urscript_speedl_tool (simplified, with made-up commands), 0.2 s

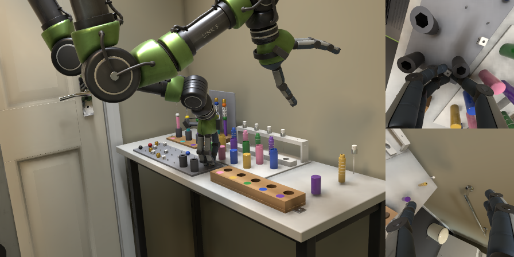R 267 116 926, 77 58 26, 61 -79 -5, 126, tips 0 -75 146, 12 74 147, -12 74 147. L 30 391 1177, 0 100 0, 51 0 86, 2, tips 0 10 145, 12 -13 147, -12 -6 145. Base. Camera 416, -2 24 97, 100 7 0

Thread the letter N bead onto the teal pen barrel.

right: speedl(in_tool([0.000, 0.000, 0.000, 0.00, 0.00, 0.00]), a=5)
right: rq_move(0)
right: set_thumb([0.000, 0.000, 0.000])
right: set_index([0.000, 0.000, 0.000])
right: set_middle([0.000, 0.000, 0.000])
left: speedl(in_tool([0.000, -0.002, -0.009, 0.00, 0.00, 0.00]), a=5)
left: rq_move(255)
left: set_thumb([0.000, 0.000, 0.000])
left: set_index([0.000, 0.000, 0.000])
left: set_middle([0.000, 0.000, 0.000])
set_base([0.000, 0.000, 0.00])
